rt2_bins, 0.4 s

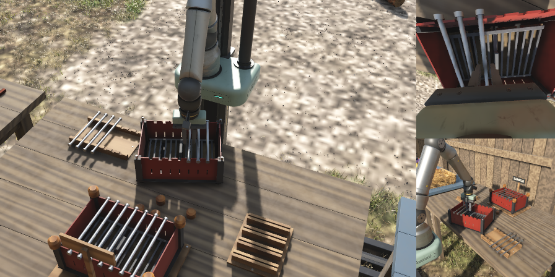R 469 129 120, 0 0 -100, 38 -92 0, 20. Base. Camera 1508 587 1189, -69 -26 -68, -38 93 3

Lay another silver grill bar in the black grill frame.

0 128 125 149 128 128 127 208 128 128 128
